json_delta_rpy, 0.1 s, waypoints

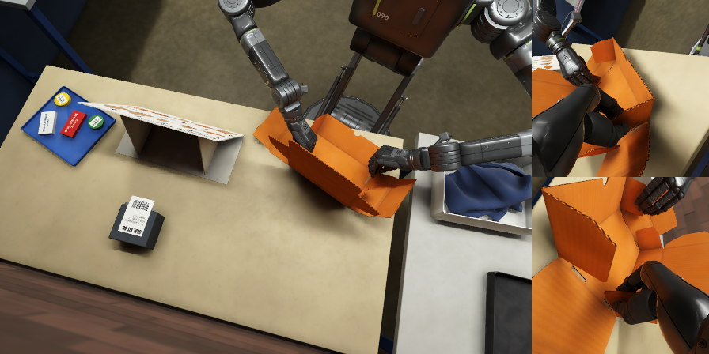R 463 -64 834, 39 -1 -92, 3 100 0, 0, tips 13 40 123, 20 52 125, 4 51 124, -12 49 120, -27 48 109. L 390 185 866, 26 -3 -97, 10 100 0, 0, tips 16 -40 123, 21 -52 124, 4 -51 125, -12 -50 121, -27 -50 109. Base. Camera 866 85 1818, -26 -19 -95, -54 84 -2

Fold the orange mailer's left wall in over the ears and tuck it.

{"right": {"position": {"x": -1.9, "y": -1.6, "z": -7.5}, "rotation": {"roll": -0.1, "pitch": 1.1, "yaw": -0.2}, "thumb": {"thumb_x": 6.9, "thumb_y": 37.3, "thumb_z": -21.8}, "index": {"index_x": -0.7, "index_y": -24.1, "index_z": -13.0}, "middle": {"middle_x": 0.6, "middle_y": -9.7, "middle_z": -4.9}, "ring": {"ring_x": 1.1, "ring_y": -3.3, "ring_z": -1.1}, "little": {"little_x": 1.3, "little_y": -1.1, "little_z": -0.9}}, "left": {"position": {"x": 1.6, "y": -0.3, "z": -0.5}, "rotation": {"roll": 0.2, "pitch": 1.1, "yaw": 0.1}, "thumb": {"thumb_x": 4.6, "thumb_y": -36.6, "thumb_z": -22.2}, "index": {"index_x": -2.1, "index_y": 19.4, "index_z": -10.5}, "middle": {"middle_x": 1.0, "middle_y": 13.2, "middle_z": -7.6}, "ring": {"ring_x": 0.9, "ring_y": 4.6, "ring_z": -2.5}, "little": {"little_x": 0.0, "little_y": 0.3, "little_z": 0.0}}, "base": {"forward": -0.1, "left": 0.5, "turn_left": 0.0}}
